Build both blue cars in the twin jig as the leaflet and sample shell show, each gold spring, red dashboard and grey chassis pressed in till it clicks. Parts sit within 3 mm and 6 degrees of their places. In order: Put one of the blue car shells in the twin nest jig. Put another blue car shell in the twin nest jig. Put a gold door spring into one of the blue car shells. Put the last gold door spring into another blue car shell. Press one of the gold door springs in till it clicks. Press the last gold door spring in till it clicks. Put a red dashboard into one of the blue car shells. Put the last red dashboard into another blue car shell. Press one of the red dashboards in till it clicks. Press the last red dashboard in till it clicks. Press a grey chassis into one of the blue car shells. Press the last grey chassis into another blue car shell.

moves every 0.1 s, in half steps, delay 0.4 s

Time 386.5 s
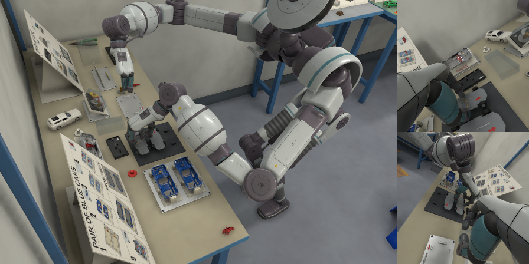C544 R439715530500600499523499403001t524543634i527574636m509554593e482685650 L458741478494600503589504546015t521467653i523417654m508446593e567735425

Lm500500496
hold
Lm500499498
L500502500
Lm500499499
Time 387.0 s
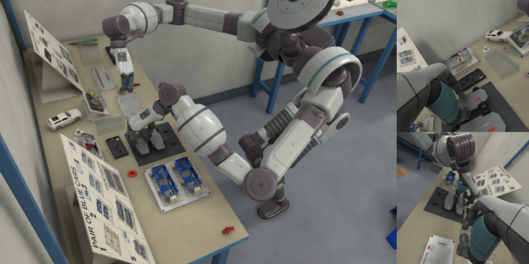C544 R439715530500600499523499403001t524543634i527574636m509554593e482685650 L458741478494600503589504546011t521464652i523419654m509446587e567735425

hold
hold
hold
L500502500
hold
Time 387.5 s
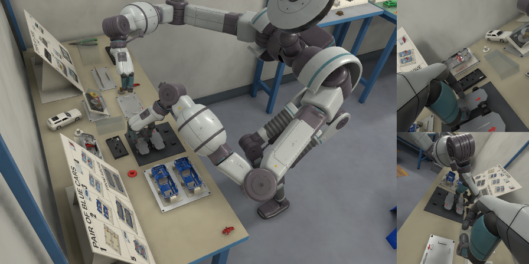C544 R439715530500600499523499403001t524543634i527574636m509554593e482685650 L458741478494600503589504546011t521464652i523419654m509445583e567735425

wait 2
L500494500
L500484500
L502466498
L509456495
L534462478498498500500
L561478458498498498500
L580490444498498496500e562496448
L587496441497498494500e570496445
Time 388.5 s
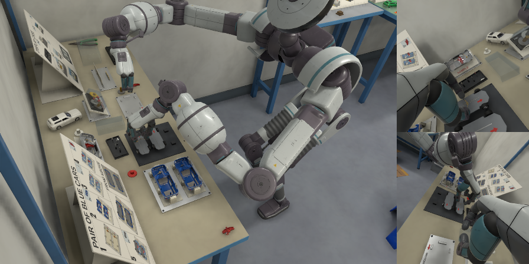C544 R439715530500600499523499403001t524543634i527574636m509554593e482685650 L458736478494600503589504546011t521464652i523419654m509445583e566734425

L588500443497498494500e576498448
L586502443497498494500e579498452
L586502443495498495500
L586502443
L580504448498498496500
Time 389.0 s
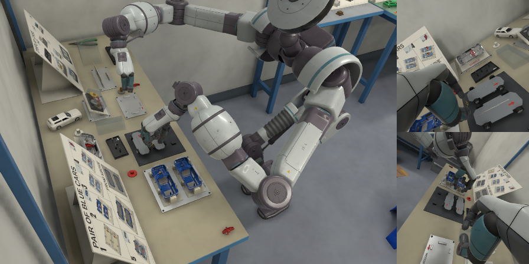C544 R439715530500600499523499403001t524543634i527574636m509554593e482685650 L475732466496600500588504548011t521464652i523419654m509445583e577732415

L569510453498498496500
L545520470
L522524485500500496500
L507518495
hold
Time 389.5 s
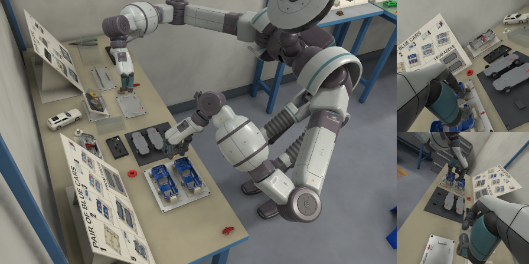C544 R439715530500600499523499403001t524543634i527574636m509554593e482685650 L496732452498600497587503549011t521464652i523419654m509445583e598732404

hold
hold
L500504500502502502500
L502508500504504503500
L502510500506506503500e523500493
L502508500506506503500
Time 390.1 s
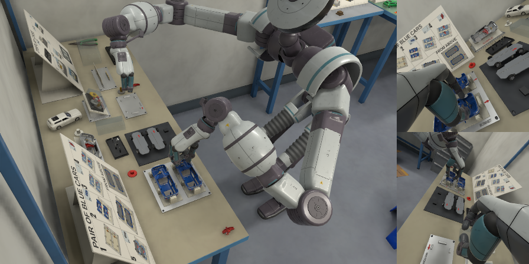C544 R439715530500600499523499403001t524543634i527574636m509554593e482684650 L501736449500600497587502549011t521464652i523419654m509445583e606732401

hold
hold
L500500500
hold
hold
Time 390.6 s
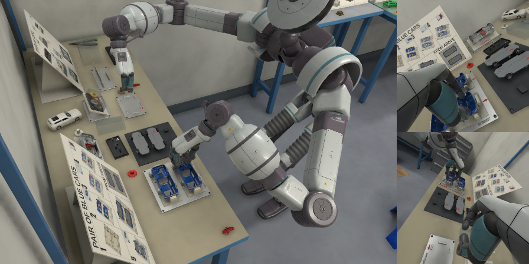C544 R439715530500600499523499403001t524543634i527574636m509554593e482685650 L501738449498600501589502546011t521464652i523419654m509445583e610733400

L500502500
hold
L500504500
L500504500
L500504500498500498500
hold
L500502500
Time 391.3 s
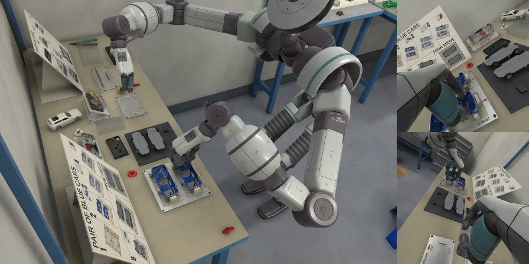C544 R439715530500600499523499403001t524543634i527574636m509554593e482685650 L501738449497600501589502546011t521464652i523419654m509445583e611733400

hold
hold
hold
hold
hold
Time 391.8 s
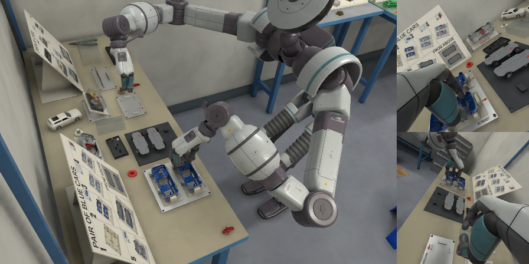C544 R439715530500600499523499403001t524543634i527574636m509554593e482685650 L501739449498600500589502546011t521464652i523419654m509445583e611733400

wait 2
Li500501500m500500501
Lt500502501i500499501m500501504
Lt500505501i499496501m500501505
Lt500506501i499495501
Lt500506500m500500503
Lt500505500m500500503
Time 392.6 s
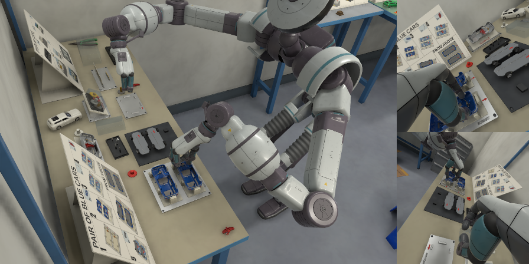C544 R439715530500600499523499403001t524543634i527574636m509554593e482685650 L501739449498600500589502546011t521464652i523419654m509445583e611733400

Lt500503500
Lt500500501m500500503
Lm500500503
Lt500499500
hold
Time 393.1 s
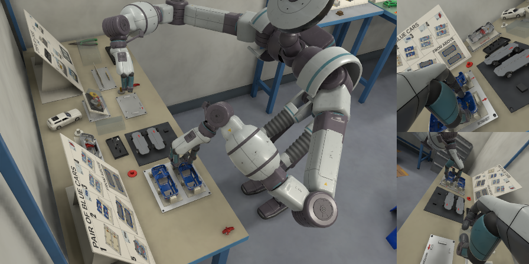C544 R439715530500600499523499403001t524543634i527574636m509554593e482685650 L501739449498600500589502546020t522470653i522414655m509446589e611733400

hold
R510502487500498500500t500499500i499501500 L500496500
R524504469t501496500i499504500 L500490500
R542508449500496498500t501492500i499508500 L500482500
R552510433500494498500t501489501i499510499e483504460 L500470500
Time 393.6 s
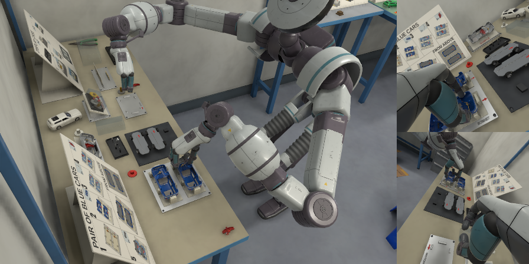C544 R439715530500600499523499403001t524543634i527574636m509554593e482685650 L501739449498600500589502546020t522470653i522414655m509446593e611733400

R561512422502492498500t500488501i499511499e480502450 L502450500
R564512416500492500500t500490500i499510500e479502444 L509434493
R568514415500492498500i499506500e478504438 L535438472
R568512415500492498500t500497499i499503500e480506438 L562452446
R570512415500490498500e482506434 L580468430
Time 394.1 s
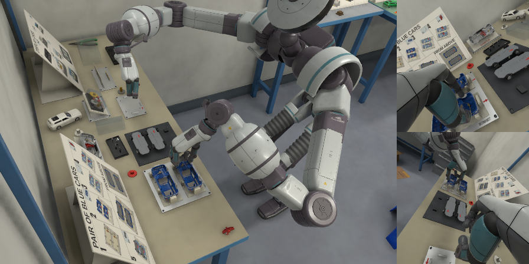C544 R446717521501600499525499403011t525536634i526581636m509554593e480686645 L501735450498600500589502546020t522470653i522414655m509446593e609732400

R568512415500490498500e483506430 L588478425
R566514415500492498500e485508427 L589486423
R566514415500492498500e487510423 L588488425
R568512415500492498500e488506421 L587486423502500498500
R566512417500492498500e491502423 L588486425
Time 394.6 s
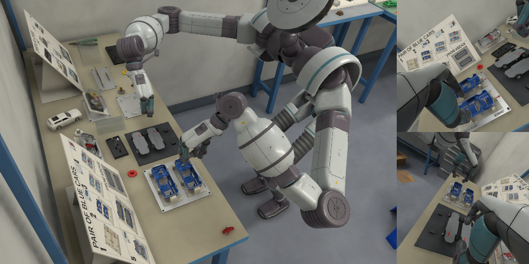C544 R463720499502600501533500405026t524526633i525590635m509554593e474686629 L512722440498600500589502546020t522470653i522414655m509446593e619724394

R556510431500494500500 L575488436
R545508442500494500500 L560490448
R538506451 L551492455
R535510455500496498500 L547492458500500500500
R532512462500496498500 L544492462
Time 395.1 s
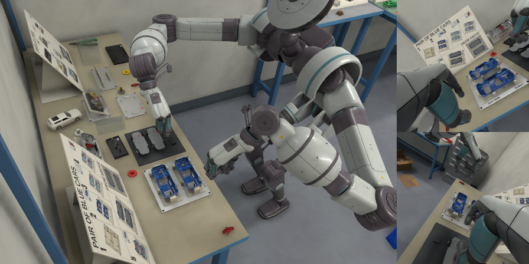C544 R480724477504600502540500408026t524526633i525591635m509554593e471688609 L534718421499600500589501545020t522470653i522414655m509446593e656708389

R528514466500496500500e502504466 L540490467e577336537
R524516469498496500500e502502469 L538490467e563370541
R522522469 L544492460e560394547
R519540475500498498500 L560492446e568388562
R516554482 L575488434500500500500e576386575
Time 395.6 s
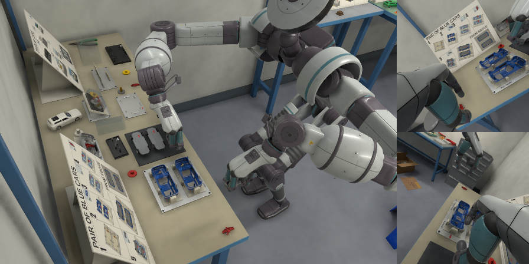C544 R490726464505600503544500410026t524526633i525591635m509554593e470689595 L548716409499600500589501545020t522470653i522414655m509446593e683677393

R509552491 L586484429e572404580
R502540498 L588486427
R500522500 L588486425
L588488425
L584488429
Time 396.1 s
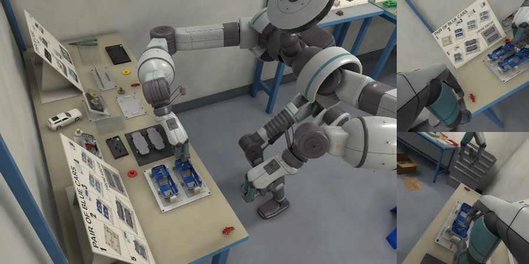C544 R496734457505600503546500411026t524526633i525591635m509554593e471693588 L562714397499600500589501545020t522470653i522414655m509446593e700646406

L575488436
L556490451
L538494467
L518498484
hold
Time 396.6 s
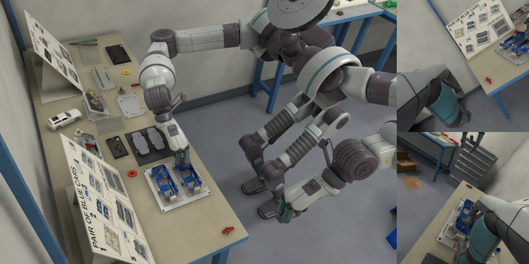C544 R496740456505600502546500411026t524526633i525591635m509554593e472696588 L584710379499600500589501545020t522470653i522414655m509446593e715634423

L500500500500500498500
hold
R500500500500498500500
R498502498500492500500
R498504498500486500500
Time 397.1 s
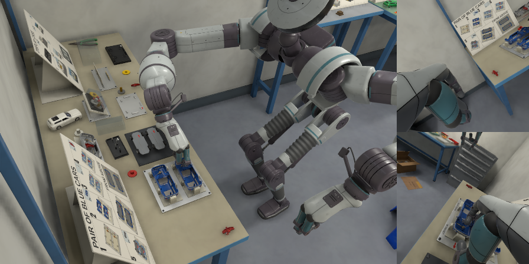C544 R496740456505600502546500411026t524526633i525591635m509554593e472696588 L593709371499600500589501545020t522470653i522414655m509446593e719634427

R498506496500480500500
R497508494500476500500
R497506494500478500500
R496504497500484502500
hold
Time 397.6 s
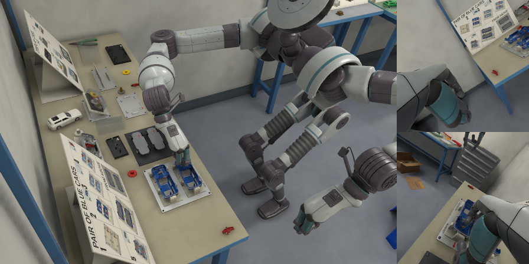C544 R496740456505600502550499413026t524526633i525591635m509554593e472697587 L593709371500600500589500545020t522470653i522414655m509446593e719634427

R500500500502498500500
hold
R500500500500500500500
hold
R500504500
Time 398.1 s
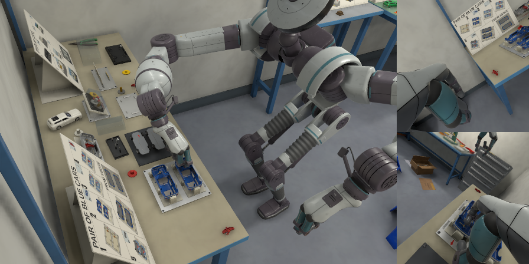C544 R495741455504600503563500422026t524526633i525591635m509554593e473699583 L593709371500600500589500545020t522470653i522414655m509446593e719634427

R502508500
R500508500
R500506500
hold
R500504500
R500504500
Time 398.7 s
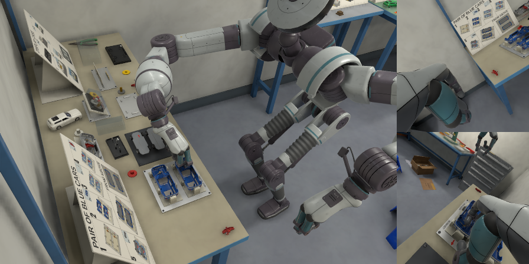C544 R495742456504600503563500422026t524526633i525591635m509554593e473699583 L593709371500600500589500545020t522470653i522414655m509446593e719634427

R500500500
hold
hold
hold
hold
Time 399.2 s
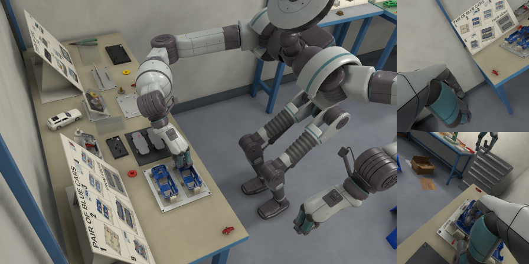C544 R495743455504600503563500422026t524526633i525590635m509554593e473700583 L593709371500600500589500545020t522470653i522414655m509446593e719634427

hold
Ri500501501
R500502500
R500504500
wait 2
R500504500500504500500
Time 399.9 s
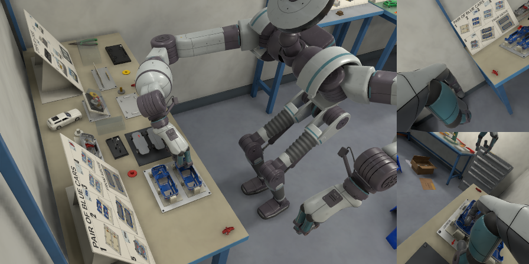C544 R495742456504600503563500422026t524526633i525590635m509554593e473699583 L593709371500600500589500545020t522470653i522414655m509446593e719634427

R502504502500508500500
R502504502500512500500
R502504502502512500500
R502504502502512500500
R502504502500512500500
R502504504500512500500i499502501
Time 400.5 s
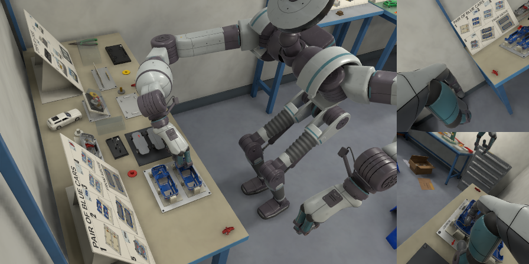C544 R495743456504600503561499421026t524526633i525590635m509554593e473700583 L593709371500600500589500545020t522470653i522414655m509446593e719634427

R502504504500512502500
R502504502500514502500
R502504502500514500500
R502504502500512500500
R502504502500512500500
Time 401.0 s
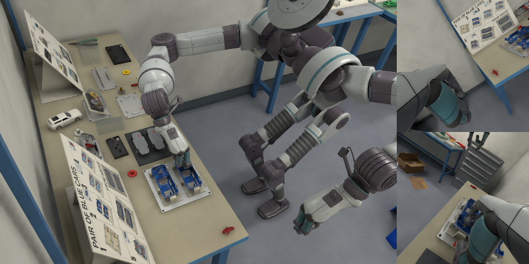C544 R496743456505600502552499415026t524526633i525590635m509554593e472699586 L593709371500600500589500545020t522470653i522414655m509446593e719634427

R502504502502512500500e497490508
R502504502502512500500
R500504502500512500500
R502504502500512500500
R502504502500512500500
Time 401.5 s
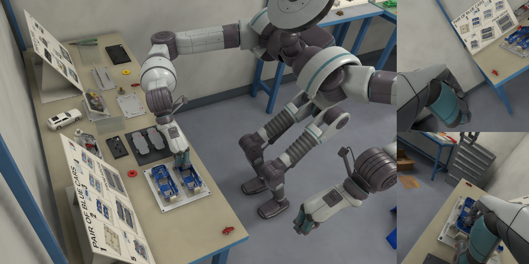C544 R496743456505600501542499409026t524526633i525590635m509554593e472699589 L593709371500600500589500545020t522470653i522414655m509446593e719634427

R502504502500510502500
R500504502502506500500
R500504500502504500500
hold
hold
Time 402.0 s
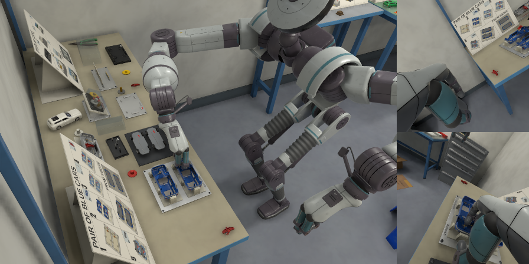C544 R497743457505600501532499405026t524526633i525591635m509554593e472697591 L593709371500600500589500545020t522470653i522414655m509446593e719634427

hold
R498504500500496500500i499502501
R498504500500492500500
R498504500502490500500
R498504500502492500500
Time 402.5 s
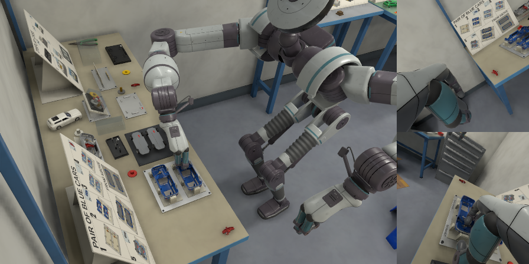C544 R497743457505600501529499404026t524526633i525590635m509554593e472697592 L593709371500600500589500545020t522470653i522414655m509446593e719634427

R498504498502492500500
R498504498500492500500
hold
R500504500
hold
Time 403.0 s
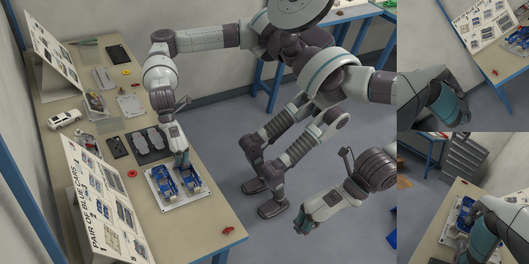C544 R497742457505600501535499406026t524526633i525591635m509554593e472698591 L593709371500600500589500545020t522470653i522414655m509446593e719634427

hold
R500504500502496502500
R498504498502492502500
R498504498502488500500
R498504498502488500500i500501501
R498504498502488500500e501498490
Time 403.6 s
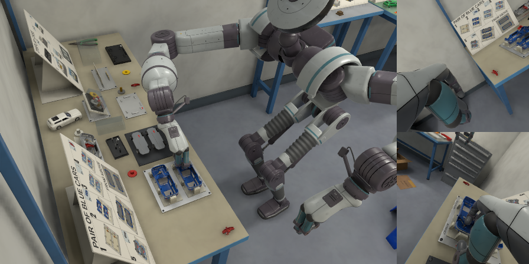C544 R496743457505600501538499408026t524526633i525591635m509554593e472698590 L593709371500600500589500545020t522470653i522414655m509446593e719634427

R498504498500490500500
R498504500500494500500
hold
R500504500
hold
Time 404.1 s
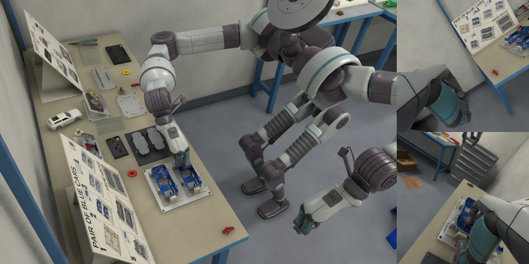C544 R496742456505600502547499412026t524526633i525591635m509554593e472699588 L593709371500600500589500545020t522470653i522414655m509446593e719634427

hold
R500508500i500500501
R500512500
R500516500i499501501
R498520502i499501501
R498522502
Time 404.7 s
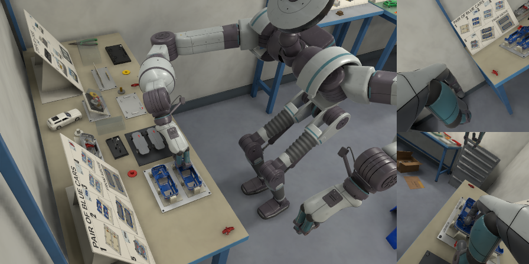C544 R496743456505600502548499413026t524526633i525591635m509554593e472699588 L593709371500600500589500545020t522470653i522414655m509446593e719634427

R498524502i499502502
hold
hold
Ri499503504
hold
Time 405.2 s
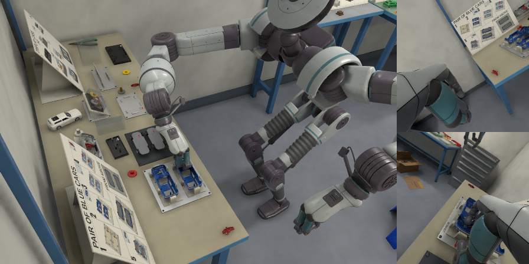C544 R496743456505600501548498413026t524526633i525590634m509554593e472700588 L593709371500600500589500545020t522470653i522414655m509446593e719634427

Ri499503505
hold
Ri498504505
Ri498504505
hold
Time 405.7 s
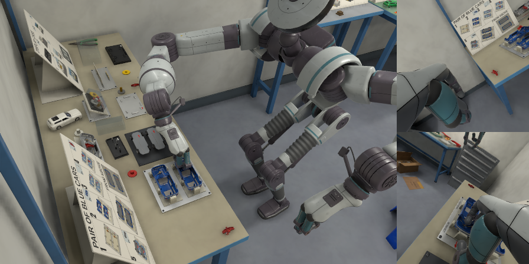C544 R496744456505600500548498413026t524526633i525590633m509554593e472700588 L593709371500600500589500545020t522470653i522414655m509446593e719634427

Ri498505505
R498516502
R498510502i498505505
R498502502
R498498502
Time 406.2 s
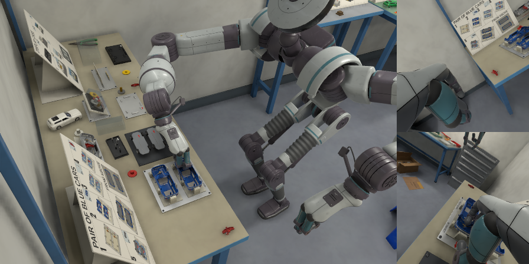C544 R496743456505600500548497413026t524526633i525590634m509554593e472700588 L593709371500600500589500545020t522470653i522414655m509446593e719634427

R498490500i499505502
R500486498i499504501e497480494
R500488498i500500498e498480496
R500494500i501496497e500490496
Ri501496497e500498500
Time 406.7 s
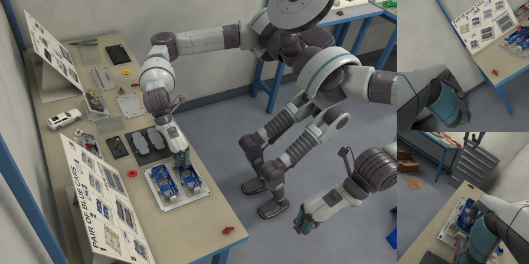C544 R496742456505600501549498413026t524526633i524591638m509554593e472699588 L593709371500600500589500545020t522470653i522414655m509446593e719634427

hold
R500498500
R500486500
R496476499
R479474491
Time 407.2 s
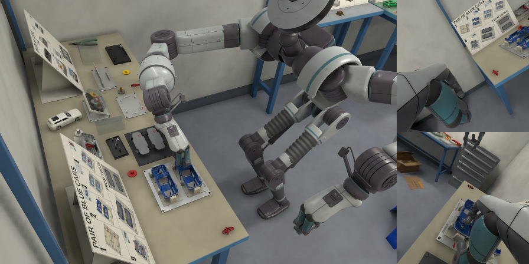C544 R496740456505600502548500413027t524526633i524592636m509554593e472697587 L593709371500600500589500545020t522470653i522414655m509446593e719634427

R459480479502502500500
R438488467
R425498461500504500500
R427510463e506498463
R440518469500504502500
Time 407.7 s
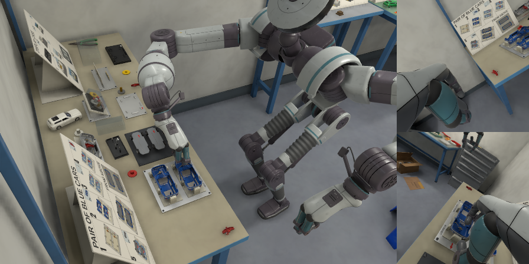C544 R494736455505600502548499413026t524526633i525591635m509554593e472695587 L593709371500600500589500545020t522470653i522414655m509446593e719634427

R464522482
R485526492
R496518499
hold
hold
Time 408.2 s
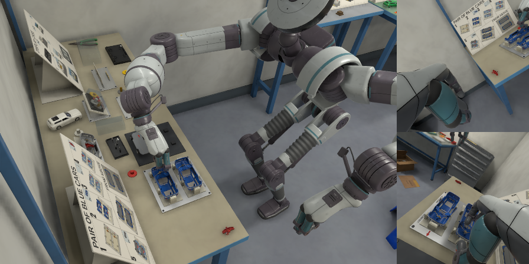C544 R478736447506600503546500411026t524526633i525591635m509554593e473694577 L593709371500600500589500545020t522470653i522414655m509446593e719634427

hold
R500502500
R500506500
R500510500
R500512500
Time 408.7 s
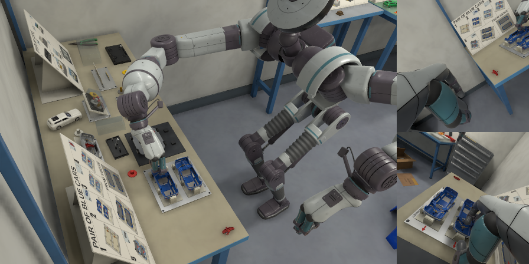C544 R475740446505600503546500411026t524526633i525591635m509554593e473696576 L593709371500600500589500545020t522470653i522414655m509446593e719634427

R502510500
R502510500
hold
R500504500
R500500500
